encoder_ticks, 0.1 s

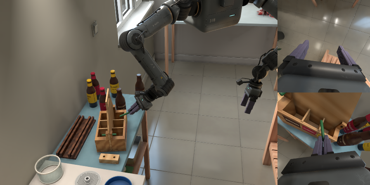R joints 62 75 -127 109 -80 -46 39, 96 -587 123, -32 -65 -69, -88 -7 47, 8. L joints 60 22 -97 98 -53 -25 -152, 378 -33 122, 6 -35 -94, -81 53 -25, 94. Torso joints 579. Camera 1255 -1038 1074, -76 33 -56, 43 90 -6
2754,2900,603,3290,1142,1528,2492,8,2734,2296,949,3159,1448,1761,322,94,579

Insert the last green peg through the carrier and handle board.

2719,2927,610,3320,1185,1500,2667,0,2734,2297,949,3159,1448,1761,322,94,579
